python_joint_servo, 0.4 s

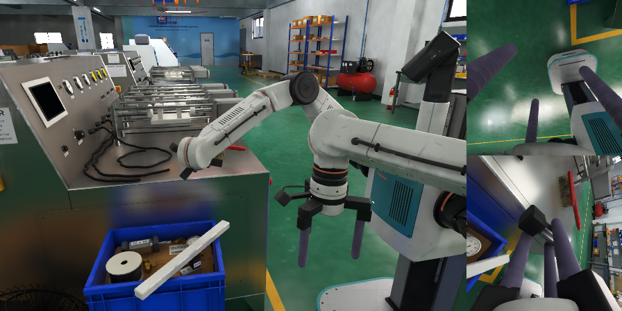R joints 136 0 18 74 -23 -121 -119, 670 -320 852, -12 -86 -49, 24 -51 83, 38. L joints 143 53 63 117 87 113 -160, 469 209 854, 0 0 -100, 0 -100 0, 116. Torso joints 422. Camera 752 683 1252, -19 -92 -34, -98 20 -1
right.servo_j([2.365, -0.007, 0.321, 1.298, -0.409, -2.117, -2.081])
right.gripper.move(0.038)
left.servo_j([2.489, 0.927, 1.098, 2.042, 1.513, 1.969, -2.790])
left.gripper.move(0.116)
torso.move(0.422)

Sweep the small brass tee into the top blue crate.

right.servo_j([2.411, 0.045, 0.330, 1.537, -0.587, -2.204, -2.271])
right.gripper.move(0.035)
left.servo_j([2.491, 0.926, 1.098, 2.040, 1.514, 1.971, -2.791])
